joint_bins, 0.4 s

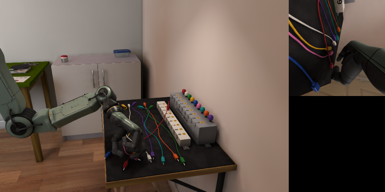R joints 5 8 104 -52 -82 -1, 544 -239 30, -32 -67 -67, 89 -46 4, 10, tips 22 36 129, 23 77 131, 8 52 89, -13 48 79. Torso joints 538. Base. Camera 443 -872 529, 24 90 -38, 97 -25 0

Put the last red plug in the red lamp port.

133 123 122 129 138 133 21 128 128 128 128 128 128 128 128 128 128 128 128 128 128 128 128
